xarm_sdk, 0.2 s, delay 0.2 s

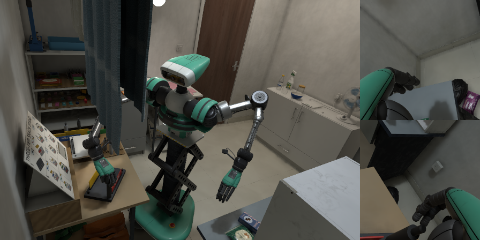R 552 16 134, 0 -1 -100, -9 100 -1, 31, tips 15 23 124, 24 70 125, 6 69 125, -10 40 66, -22 39 59. L 171 482 151, -5 0 -100, -100 -1 5, 96, tips 15 12 123, 21 -106 124, 4 -106 125, -13 -107 122, -28 -104 102. Base. Camera 1067 786 1014, -71 -52 -47, -64 76 13
right.set_servo_cartesian([552.4, 15.6, 133.8, -179.7, -0.1, -175.1])
right.set_gripper_position(275)
right.move_thumb(15.2, 23.3, 124.0)
right.move_index(24.1, 69.5, 125.2)
right.move_middle(6.4, 69.4, 125.1)
right.move_ring(-10.1, 39.9, 65.7)
right.move_little(-21.6, 39.0, 59.2)
left.set_servo_cartesian([171.4, 482.0, 150.9, 177.3, -0.2, -89.3])
left.set_gripper_position(850)
left.move_thumb(15.1, 12.0, 123.1)
left.move_index(21.1, -105.7, 124.2)
left.move_middle(4.0, -106.2, 125.3)
left.move_ring(-12.5, -106.9, 121.6)
left.move_little(-28.1, -104.4, 102.2)
base.move(0.0, 0.0, 0.0)

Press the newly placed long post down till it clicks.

right.set_servo_cartesian([552.4, 16.0, 134.4, -179.8, -0.1, -175.1])
right.set_gripper_position(172)
right.move_thumb(15.2, 30.3, 124.0)
right.move_index(24.1, 61.5, 125.2)
right.move_middle(6.4, 61.4, 125.1)
right.move_ring(-10.2, 40.5, 64.8)
right.move_little(-21.2, 39.2, 58.6)
left.set_servo_cartesian([171.3, 481.9, 150.9, 177.3, -0.1, -89.3])
